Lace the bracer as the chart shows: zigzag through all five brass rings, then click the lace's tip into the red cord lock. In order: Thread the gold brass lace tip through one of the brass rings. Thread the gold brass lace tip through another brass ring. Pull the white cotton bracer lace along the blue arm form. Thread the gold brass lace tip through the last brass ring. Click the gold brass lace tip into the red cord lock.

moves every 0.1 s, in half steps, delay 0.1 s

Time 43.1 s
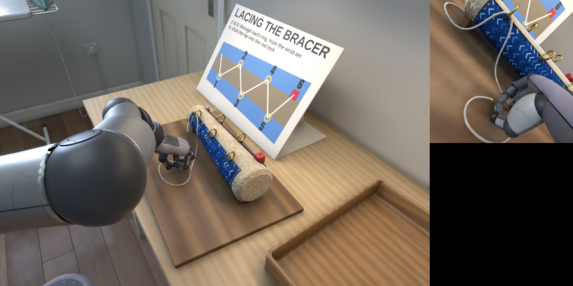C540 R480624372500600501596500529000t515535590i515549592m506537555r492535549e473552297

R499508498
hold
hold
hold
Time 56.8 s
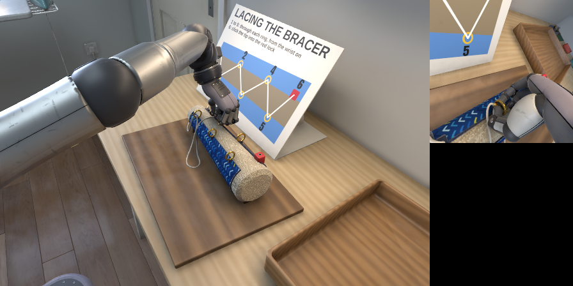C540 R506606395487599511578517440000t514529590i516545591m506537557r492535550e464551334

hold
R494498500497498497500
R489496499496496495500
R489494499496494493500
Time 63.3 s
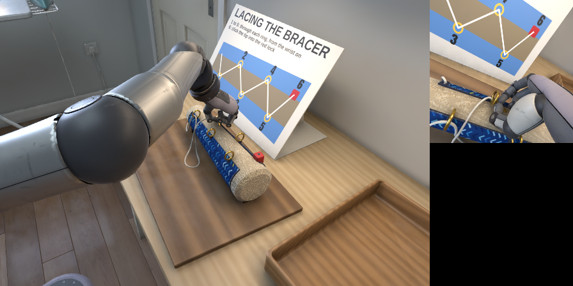C540 R504605392482597517598516514000t515534590i515548592m506536557r492535551e472549308

R507496496
R509494495
R512496492
R514494492
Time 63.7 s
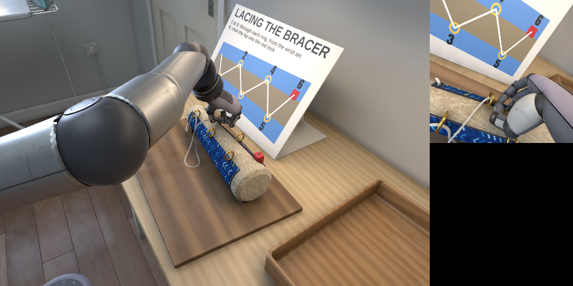C540 R505604392482597517598516514000t515534590i515548592m506536557r492535551e472549307

R514494492
R514494492
R514494490
R515492488i500498499
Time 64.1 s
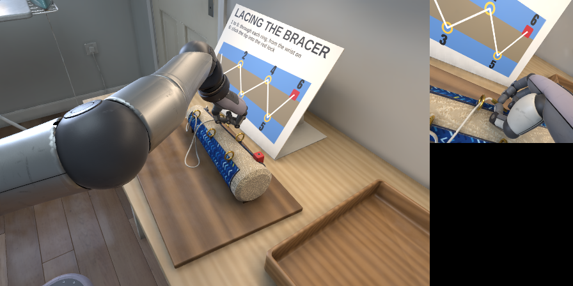C540 R508603390482597517598516514000t515534590i515548592m506536557r492535551e473549306

R516490483
R517490481
R515490479
hold
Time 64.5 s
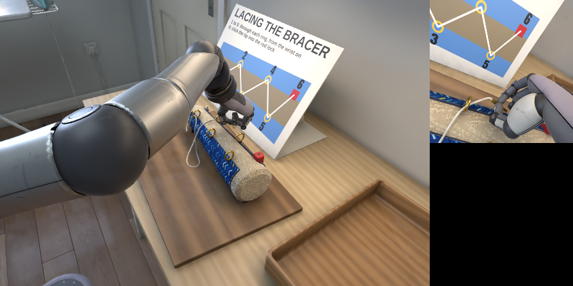C540 R512602387482597517598516514000t515534590i515548592m506536557r492535551e473550304

R502496493
hold
R498498501
hold
R496496501
R494486500498498494500
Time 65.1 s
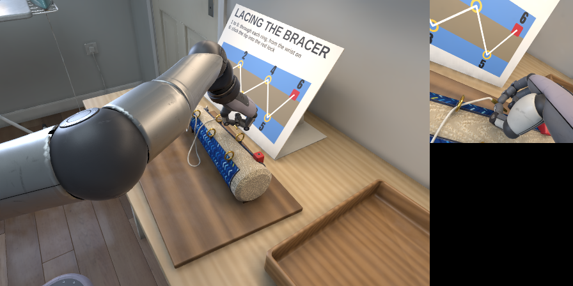C540 R513602386482597517598516514000t515534590i515548592m506536557r492535551e473550303

R489472499496494487500
R484454496494492477500
R478438494490488470500
R473426491489486466500
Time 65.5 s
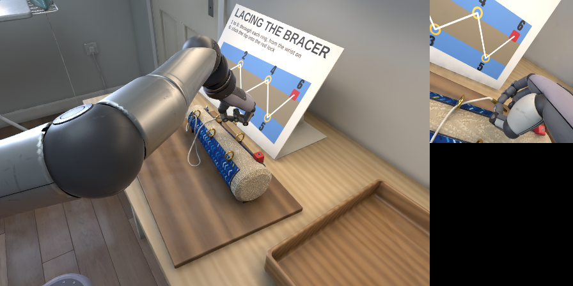C540 R512598385488598515598509517000t515534590i515548592m506536557r492535551e472547302

R468420490488486464500
R461414486489488468500e483466478
R451410480491490474500
R438408471493494481500
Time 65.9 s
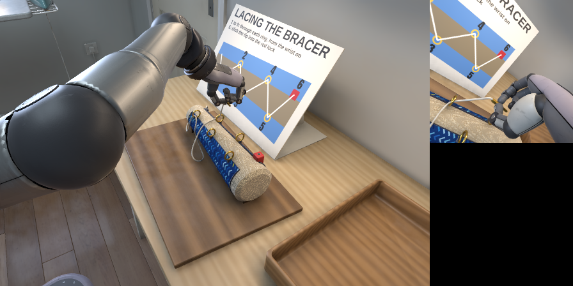C540 R507584383509599508596490525000t515534590i515548592m506536557r492535551e469541298

R428406464
R420406460
R419406460
R419406460t500502499
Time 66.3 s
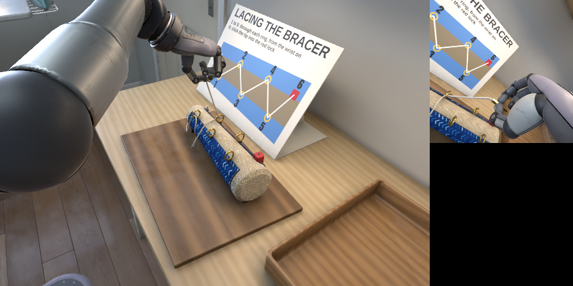C540 R496567377517598505594482528000t515534590i515548592m506536557r492535551e465534292

R419406460t501503499m500501499r500500499
R416408459i501497499
R419414460m500501498r500500498
R427452470497498503500t500503498
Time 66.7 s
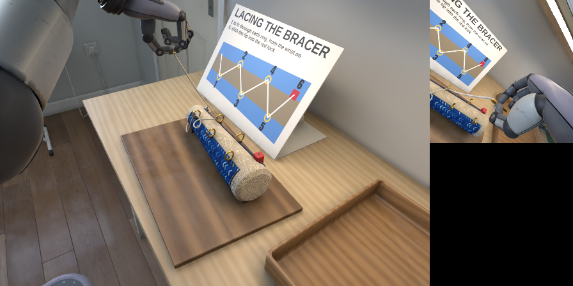C540 R482550369517598506594482528000t515534590i515548592m506537556r492535550e460528286

R443500482498498507500t500504498r500501499
R466558499496500509500i500497498
R484596511497500511500t500502499i500498499e524526504
R495620518495500512500m500499501r500499501e530534512
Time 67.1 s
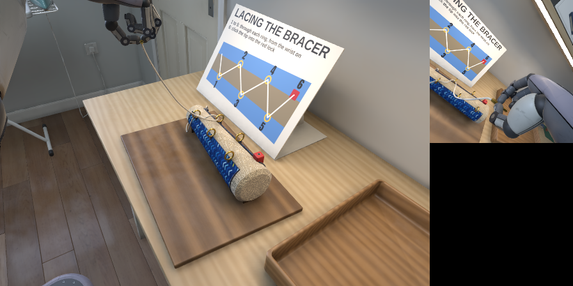C540 R471548365514599505595485528000t515535590i516548592m506538555r492536548e457527284

R500626521497500511500m500499502
R500626521497500511500r500499502
R500626521497500511500
R500624521497500511500
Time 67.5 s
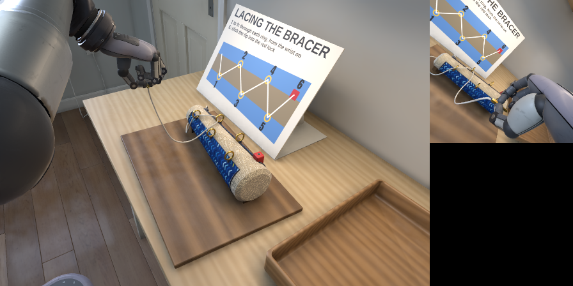C540 R471570368507600502596492529000t515534590i516548592m506537556r492535550e462533286

R501624520498500509500
R506618523498500507500
R509612526499500504500
R517606531e525536545
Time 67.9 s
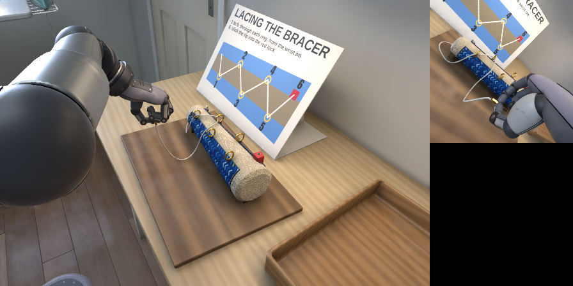C540 R471593372501600500596499529000t515534590i516548592m506537557r492535551e467538292

R522602533
R524598533t501503499
R524592527i500497499m500500499r500500499
R523570500t501504498
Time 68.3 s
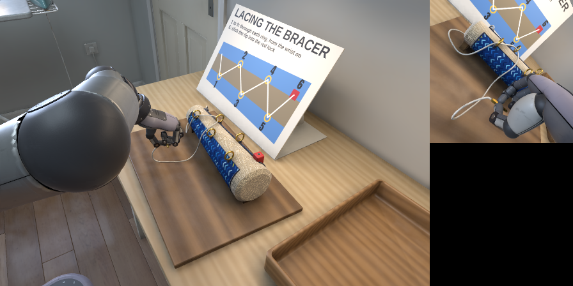C540 R475612377500600500596500529000t515534590i516548592m506537557r492535551e471544301

R523546471m500501498r500501498
R524524450
R521516447t500502499i500498499m499500500
R514518461m500500501r500500501
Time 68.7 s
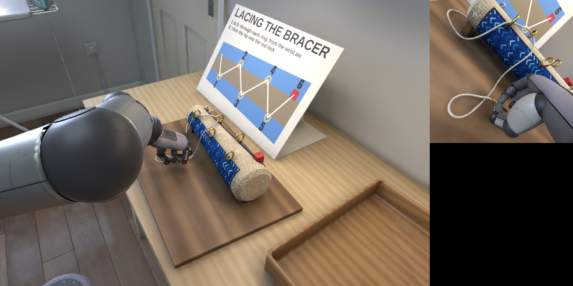C540 R479623374500600500596500529000t515535590i515548592m506537555r492535549e472549299

R506520478m500500502r500499502
R500516492
hold
hold
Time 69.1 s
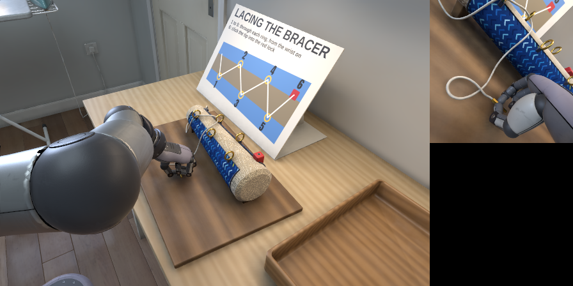C540 R481626369500600500596500529000t515535590i515548592m506537556r492535550e473551294

hold
hold
hold
hold
Ri500499499
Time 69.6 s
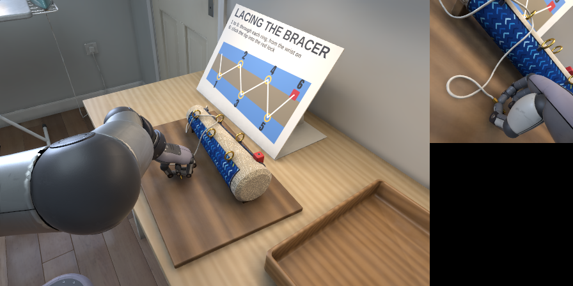C540 R481626369500600500596500529000t515535590i515548592m506537557r492535550e473551294

Rt500501500i500499500
Rt500499500i500501500
Rt500497500i500502500
Rt500496500i499504500
Rt500496500i499504500
Rt500497500i499504500
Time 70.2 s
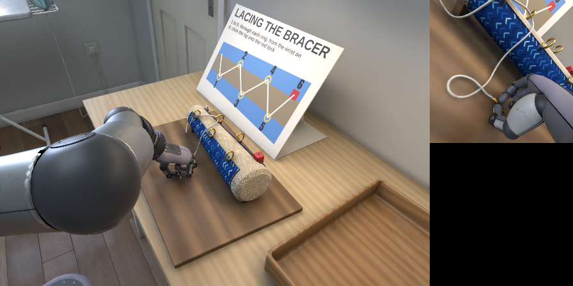C540 R481626369500600500596500529000t515532590i515550591m506537557r492535550e473551294

hold
Ri500502501
hold
hold
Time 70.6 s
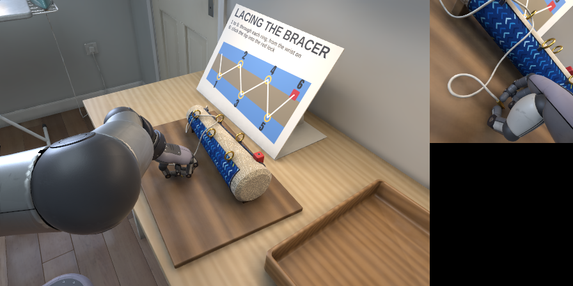C540 R481626369500600500596500529004t515529590i515553591m506537557r492535550e473551294

hold
hold
R499500504i499501501
R498500509
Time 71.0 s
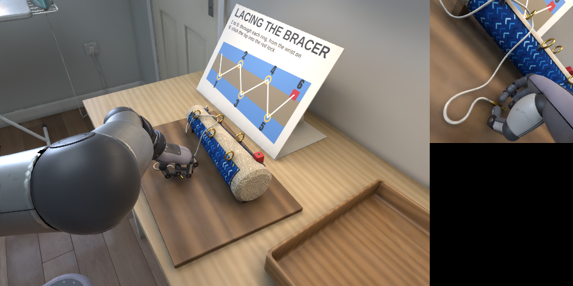C540 R481626369500600500596500529004t515529590i515553592m506537557r492535550e473551294

R497500511
R495500512
Re503506503
hold
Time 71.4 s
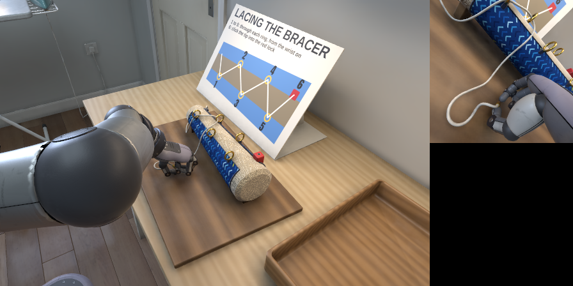C540 R481626370500600500596500529004t515529590i515554592m506537557r492535550e473550296

hold
hold
hold
hold
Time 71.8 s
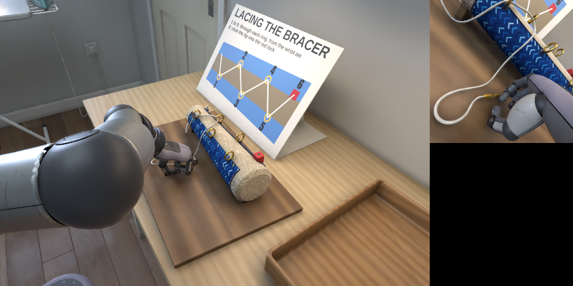C540 R481626371500600500596499529004t515529590i515554592m506537557r492535550e473551296

hold
Ri499500500
hold
R497500503t499503500i500496500m500499506r500499505
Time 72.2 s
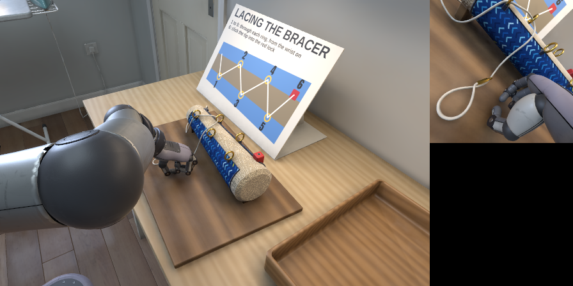C540 R481626371500600500596500529004t515529590i515554592m506537557r492535550e473551296

R489500520i501495500
R481502536t500503500i501495500
R482502534t500502500i500495500
Rt500503500i500495500
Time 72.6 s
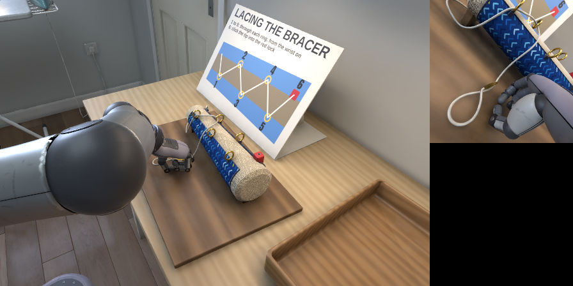C540 R479626374501600500596499529000t514532590i516548591m506536562r492534555e473551300

hold
Rt500503500i500496500
Rt500500499i500499500
Rt501503498i501497499m500500498r500500498
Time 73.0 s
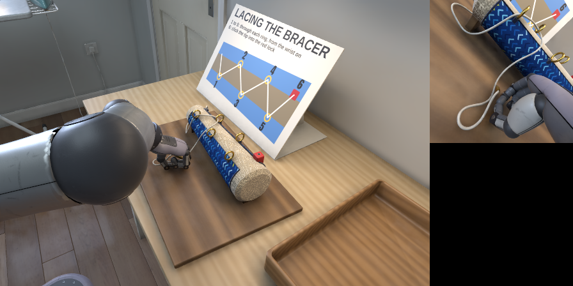C540 R478626376500600500596499529000t514534591i516544591m506536562r492534555e473550302

Rm500500497
R498500501r500500497
Rm500500497
Rm500500497r500500498
